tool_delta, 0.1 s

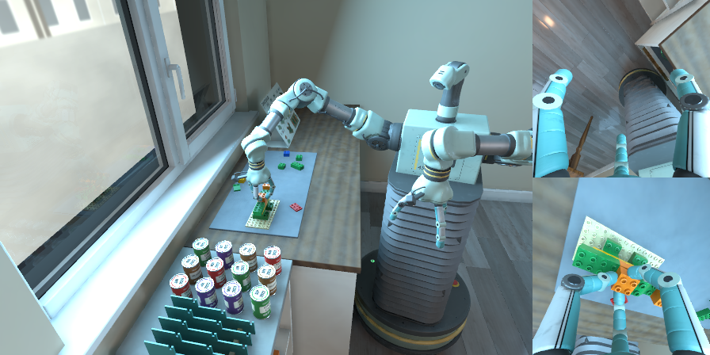R -72 741 1090, 2 99 10, 28 -10 95, 22, tips 0 -14 142, 20 7 145, -21 8 145. L 396 601 712, 0 100 0, -90 0 45, 142, tips 0 82 147, 71 -41 147, -71 -41 147. Base. Camera 841, -4 51 86, 100 7 0

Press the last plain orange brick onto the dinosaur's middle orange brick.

R500501498500500500485t500512493i469491482m531489482 L500500500 B500500500
